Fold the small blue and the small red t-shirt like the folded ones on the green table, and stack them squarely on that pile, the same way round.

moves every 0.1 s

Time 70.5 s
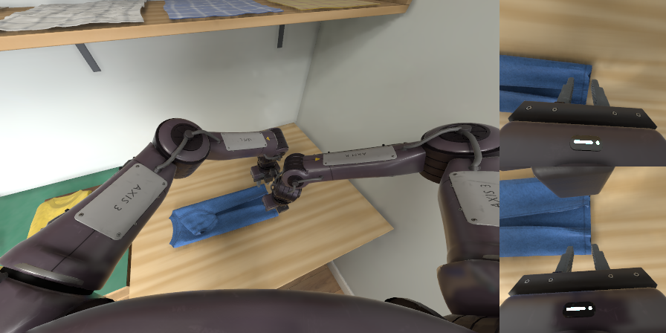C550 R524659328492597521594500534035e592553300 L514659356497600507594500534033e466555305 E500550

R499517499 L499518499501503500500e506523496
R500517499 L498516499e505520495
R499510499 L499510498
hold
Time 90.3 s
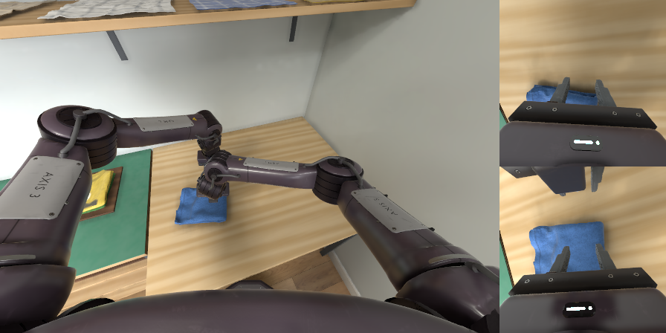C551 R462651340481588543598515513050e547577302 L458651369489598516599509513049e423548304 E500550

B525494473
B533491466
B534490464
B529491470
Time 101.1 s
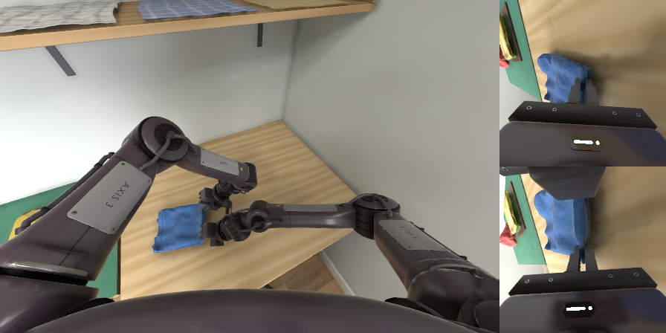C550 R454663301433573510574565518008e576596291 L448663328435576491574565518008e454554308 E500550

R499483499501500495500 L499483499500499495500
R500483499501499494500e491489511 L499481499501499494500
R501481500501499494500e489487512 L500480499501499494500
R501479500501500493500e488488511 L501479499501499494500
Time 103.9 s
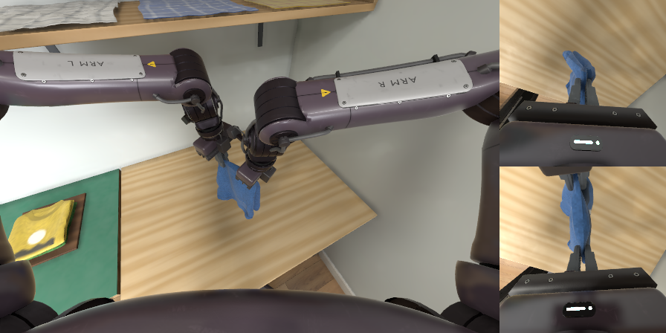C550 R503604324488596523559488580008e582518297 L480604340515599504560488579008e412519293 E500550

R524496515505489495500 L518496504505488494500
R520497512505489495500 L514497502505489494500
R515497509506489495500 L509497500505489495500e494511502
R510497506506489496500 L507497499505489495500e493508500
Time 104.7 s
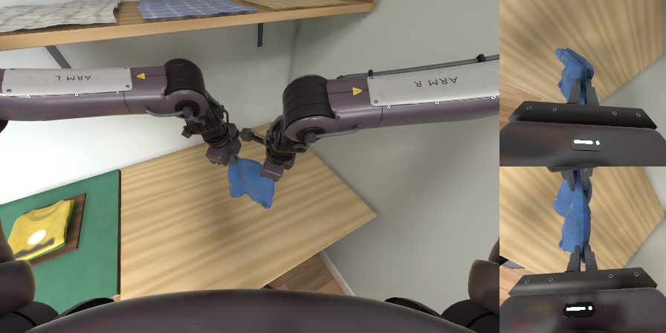C550 R514602332489593535530470590008e591517292 L488602341523594524530470591008e407524292 E500550

R502499503505491498500 L501498496506491499500
R501498503505492498500 L500498495505491499500
R501498503505492499500 L500498494504492498500
R500498502505492499500 L499498495504493498500
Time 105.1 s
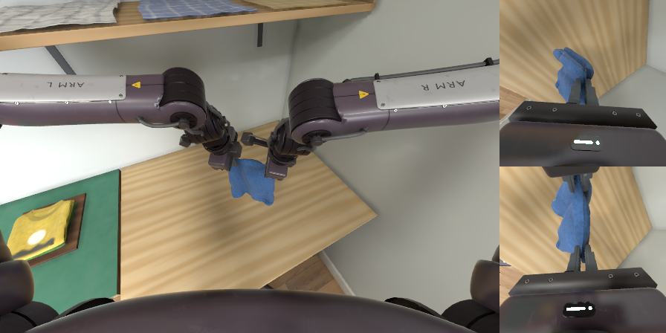C550 R515602334486590540515462591008e593518291 L488602339521591535515461591008e405524292 E500550

R500498502504493498500 L498499495504493498500
R500499502504494499500 L498499494504493499500
R499499502504494499500 L497499494503494499500
R500499501503494499500 L497498495503495499500
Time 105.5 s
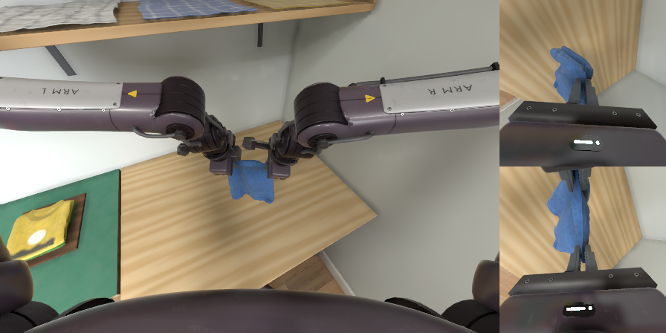C550 R515602336484588544505456590008e595518290 L487602337519589542505456590008e405524291 E500550

R499499501503495499500 L497498495503495499500
R499499500502496499500 L497499495503495499500
hold
R500499499
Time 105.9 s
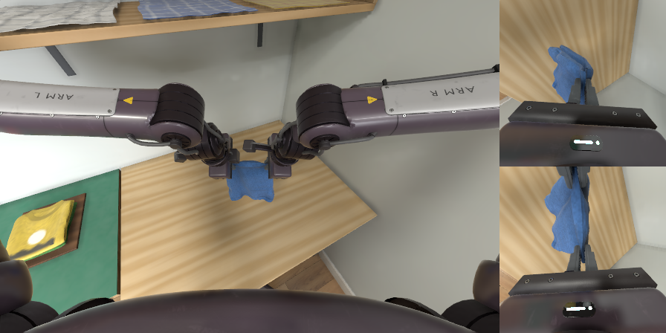C550 R514602336482587546500453589008e595519290 L486601336517587547499453588008e404523291 E500550

R500499499501500500500
hold
hold
hold
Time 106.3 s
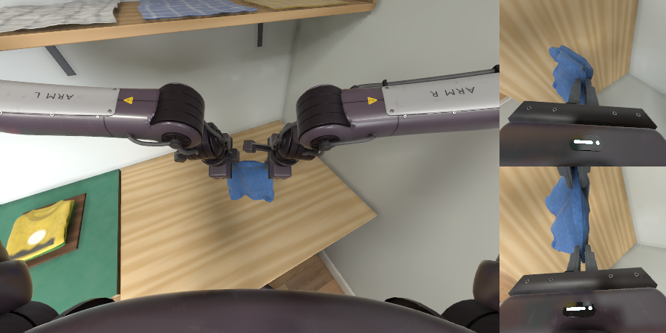C550 R514602336482587546500453588008e595519290 L486602336517587546500453588008e404523291 E500550

hold
hold
hold
B496501503
B484503509
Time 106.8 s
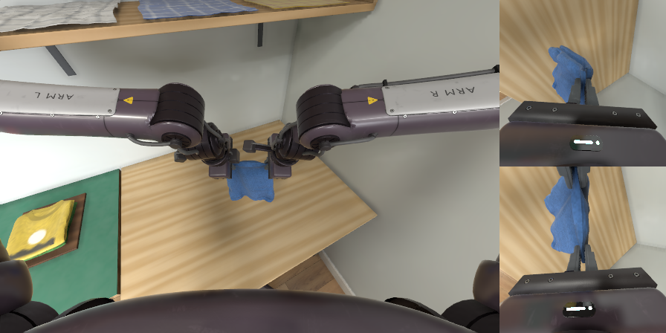C550 R514602336482587546500453588008e595519289 L486602336517587546500453588008e404523290 E500550

B469506518
B456508526
B448510531
B445510533
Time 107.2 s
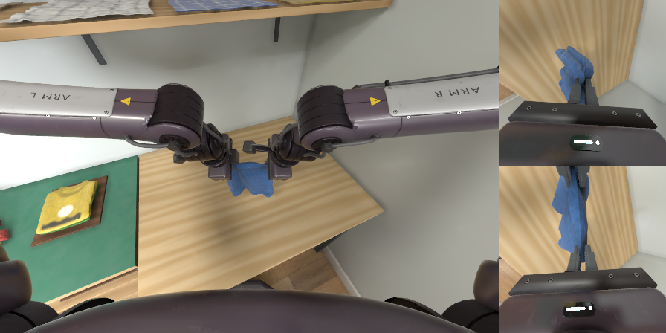C550 R514601335482587546500453588008e595518288 L486601335517587546500453588008e404523290 E500550

B447510532
B454509528
B465507521
B479504513
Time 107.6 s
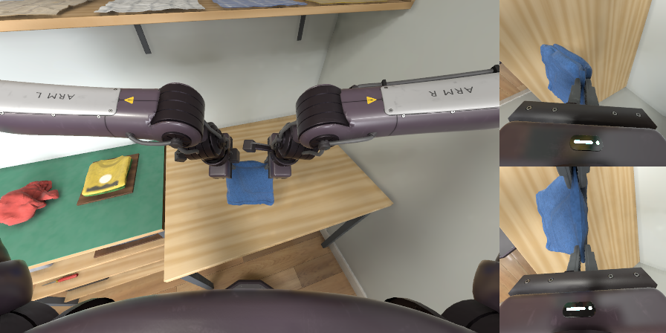C550 R514601337482587547500453588008e596519292 L487601337517587547500453588008e405524293 E500550

B493502505
R502501502 B498507503
B496519507
B490531513
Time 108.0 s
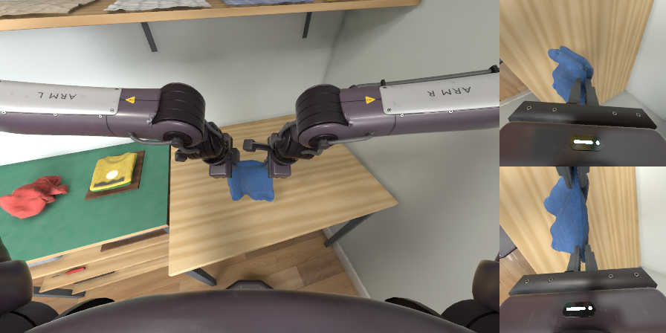C550 R513602337482587546500453588008e592519289 L485602336516587546500454589007e402523290 E500550

B486541518
B483549521
B481555523
B480557524
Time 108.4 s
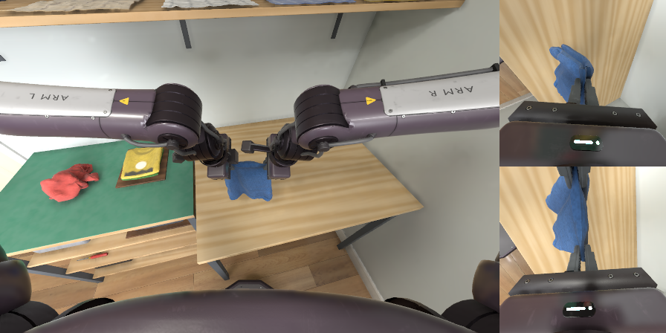C550 R514601336482587547499453588008e595518291 L486601336517587547499453588007e404523291 E500550

B481556524
B483553522
B484548520
B486541518
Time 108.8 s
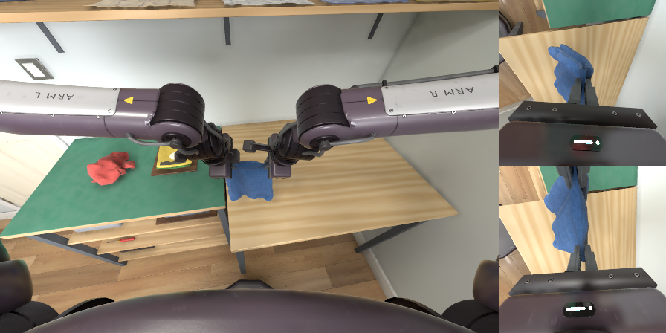C550 R514602336482587546500453588008e596519290 L487602336517587546500453588007e405523291 E500550

B490532514
B493521509
B497510504
B501507502
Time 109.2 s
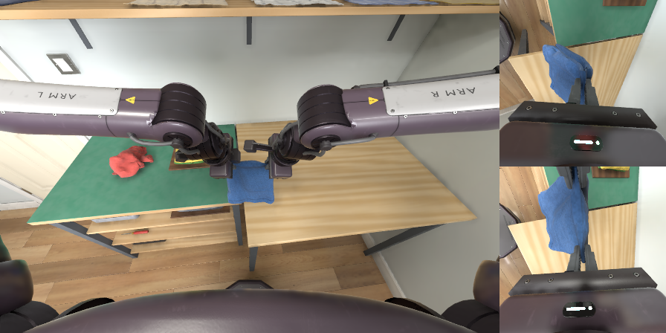C550 R515602337483587547500453588008e598519290 L487602336518587546499453588007e407523292 E500550

B506515503
B509528505
B512540508
B515549511
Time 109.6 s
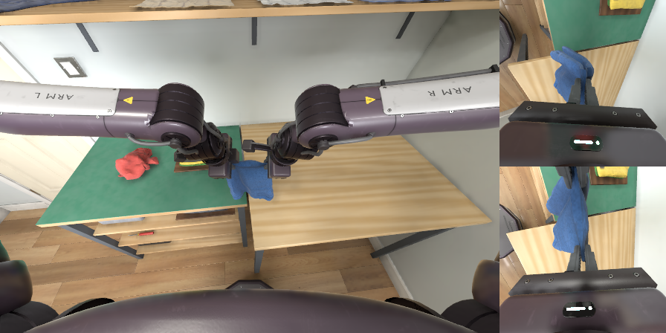C550 R513602337481587546500453588008e588519292 L485601336516587546500453588007e397524291 E500550

B516554512
B516555511
B516552510
B514546509
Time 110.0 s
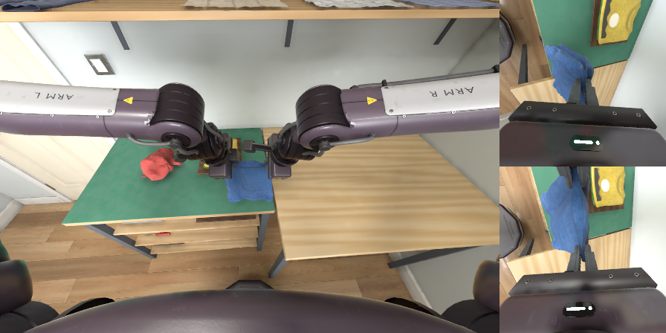C550 R515602336482587546500453588008e597519290 L487602336517587546499453588007e406523291 E500550

B511537507
B508526505
B505514503
B504505502
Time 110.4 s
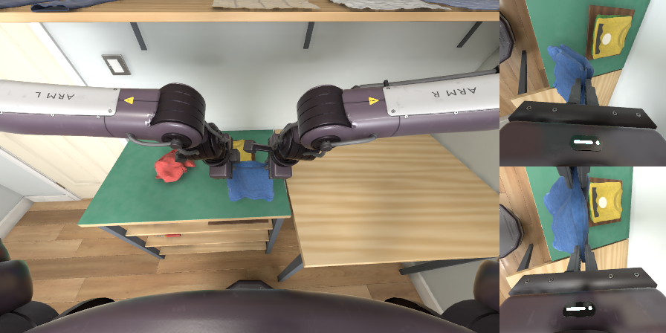C550 R515602336483587546499453588008e597519289 L487602336518587546499453588007e406523291 E500550

B510504502
B521509502
B531514503
B538518505
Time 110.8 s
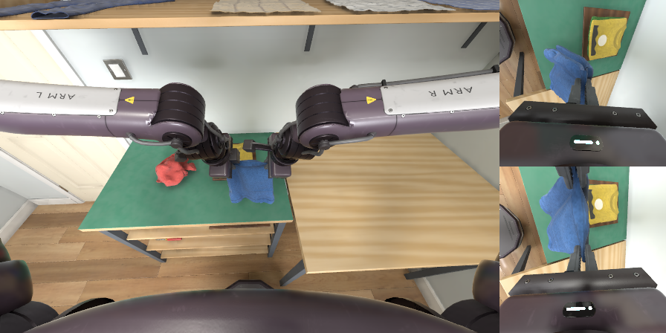C550 R514601338482586547500452588008e593519293 L486601337516587547500452588007e403524294 E500550

B540520506
B537519505
B531515504
B522510503
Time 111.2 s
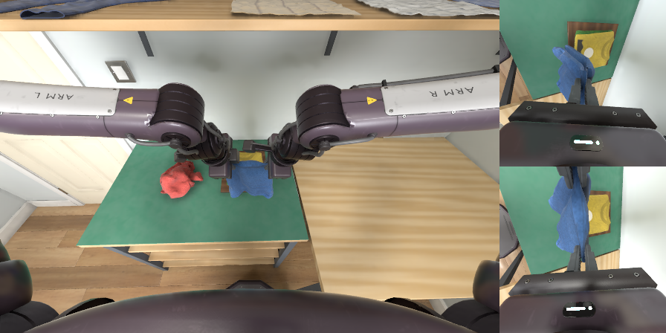C550 R515602335483587546500453588008e597518288 L487602335517587546499453589007e406523289 E500550

B511505502
hold
hold
hold
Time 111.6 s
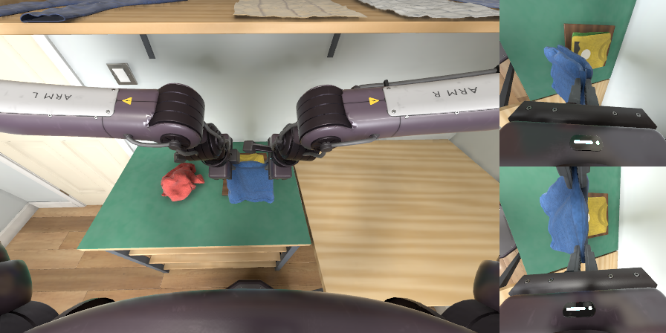C550 R514601336482587547500453588008e595518290 L486601335517587547500453588007e404523291 E500550

hold
hold
hold
hold
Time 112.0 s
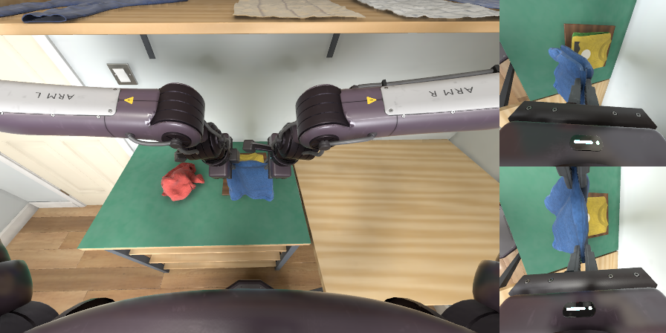C550 R514602336482587546500453588008e595519290 L486602336517587546500453588007e404523291 E500550

hold
hold
hold
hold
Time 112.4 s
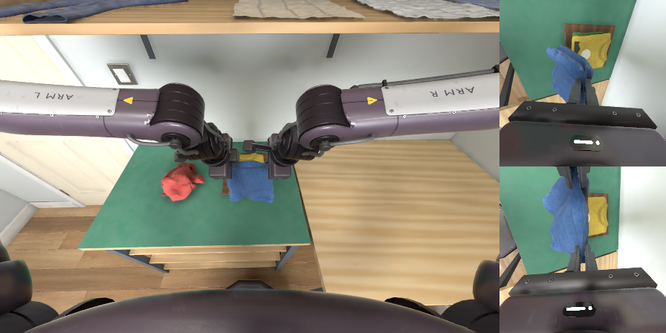C550 R514602336482587546500453588008e595519290 L486601336517587546500453588007e404523291 E500550

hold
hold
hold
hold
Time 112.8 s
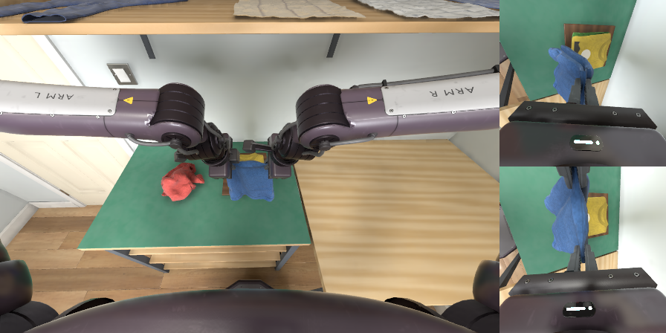C550 R514602336482587546500453588008e595519290 L486602336517587546500453588007e404523291 E500550

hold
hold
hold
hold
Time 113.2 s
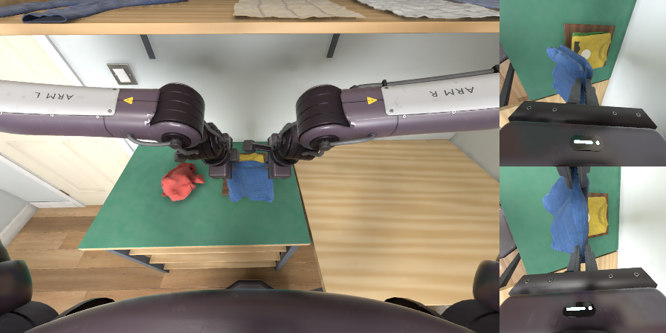C550 R514602336482587546500453588008e595519290 L486602336517587546500453588007e404523291 E500550

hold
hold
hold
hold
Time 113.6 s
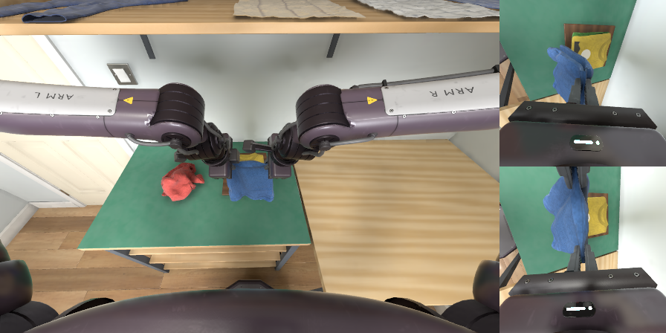C550 R514602336482587546500453588008e595519290 L486602336517587546500453588007e404523291 E500550

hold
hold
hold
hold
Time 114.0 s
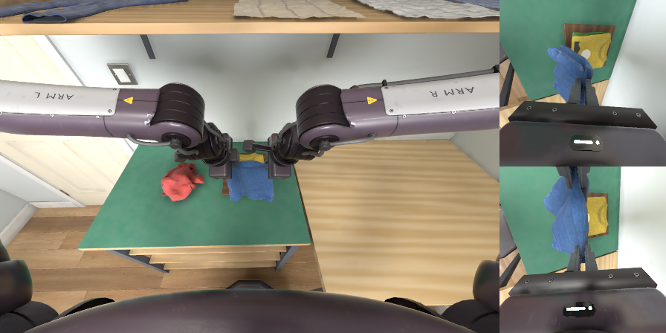C550 R514602336482587546500453588008e595519290 L486602336517587546500453588007e404523291 E500550

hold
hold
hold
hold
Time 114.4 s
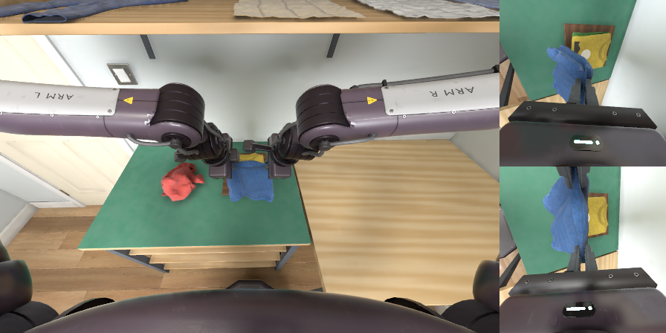C550 R514602336482587546500453588008e595519290 L486602336517587546500453588007e404523291 E500550

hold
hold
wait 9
R499499505503500500500 L499499505503500500500
R499499512505499500500 L498499511505499500500
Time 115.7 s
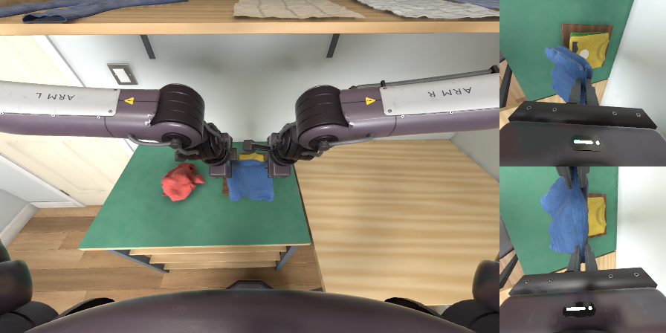C550 R514602338482585549500450587008e595519290 L486601338517586549500451587007e404524291 E500550

R499499516506499500500 L498499516507499500500
R498499520508499500500 L498499520508499500500
R498499523510499500500 L498498522510499500500
R498498525511499500500 L498498524511499500500
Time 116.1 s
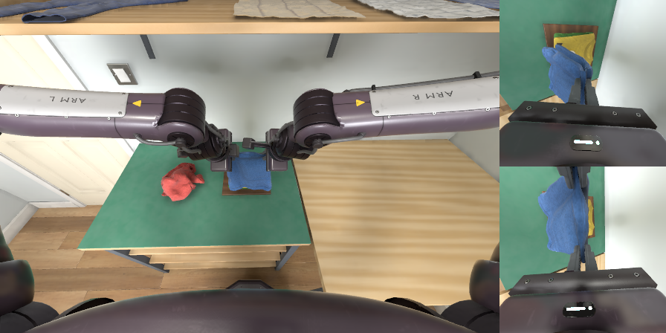C550 R513601348481579559498440580008e595521292 L485601347516579560499440580007e404525292 E500550

R497498528512499500500e496504505 L497498527512498500500e502504503
R497499530513499500500e495505506 L497499529513498500500e502505503
R497498532514499500500e497508506 L497498531514499500500e502508504
R497498533514499500500e497510506 L498499532514499500500e501509505
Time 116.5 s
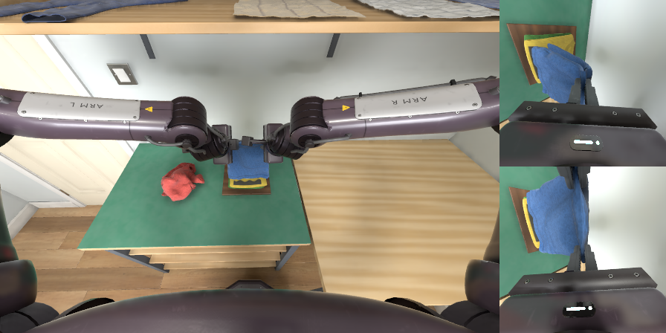C550 R512601362480566573497425567008e593523294 L484601361514566574497426567007e405527293 E500550

R498499533513499501500e497511507 L498499533514499500500e502509505
R498499533513499501500e496510507 L498499532513500500500
R498500533513499501500e493510508 L498500532513500501500
R498500532513500501500e490510509 L498500532513500500500
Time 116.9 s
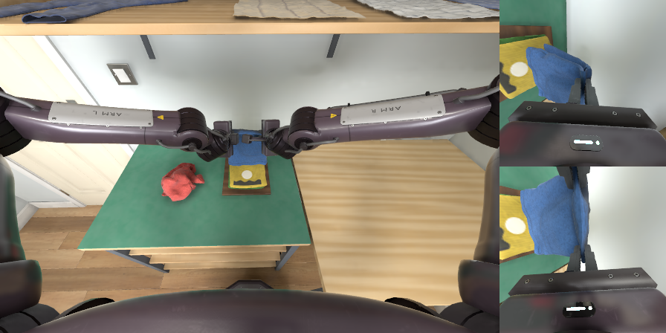C550 R511601376479552582497415553008e591527297 L483602374513552584498415553007e406531295 E500550

R498501530512500501500e491514509 L499501530512500500500
R498501529512500500500e494520509 L499501529512500500500
R499502527511500500500e493519509 L500502527511500500500
R499502525510499501500e492517508 L500502524510501500500e511509508
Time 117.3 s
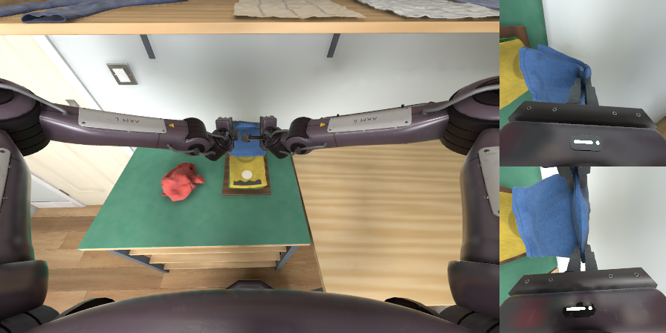C550 R510603391479536591498407536008e588534300 L482603389512536593498407536007e411533298 E500550

R499502522509499501500e493518507 L500501521509501500500e507515507
R499502518508500501500e494519507 L500501519508500500500e506518506
R499501515507500501500e493517506 L500501516507500500500e507514506
R500501512505500500500e493513505 L500501512505500500500e508510505
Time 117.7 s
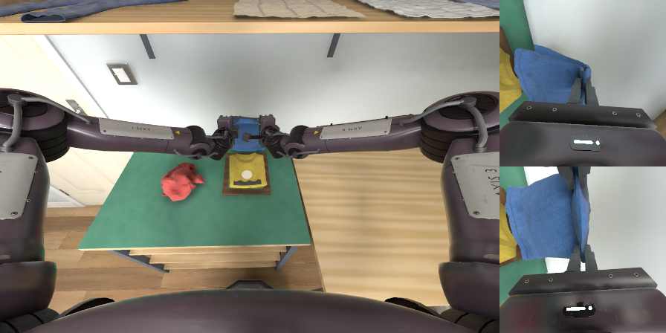C550 R510604399478526594499403526008e585541302 L482604398512526596498403526007e413539300 E500550

R500500506503500500500e495508503 L501500506503500500500e505505503
L501499500e503504502
R500498498
L500499498501501500500
